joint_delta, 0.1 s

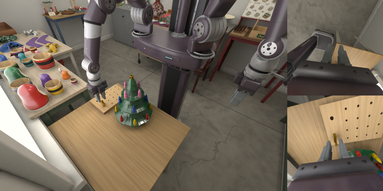R joints -2 38 52 68 0 21 -88, 450 -172 875, 0 0 -100, -100 -1 0, 25. L joints 64 12 18 133 0 17 -148, 171 416 1051, 0 -1 -100, 99 11 0, 22. Torso joints 828. Base. Camera 695 363 1429, -55 -46 -70, -65 76 1

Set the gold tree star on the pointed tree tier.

R501529502483501484498500 B500500500
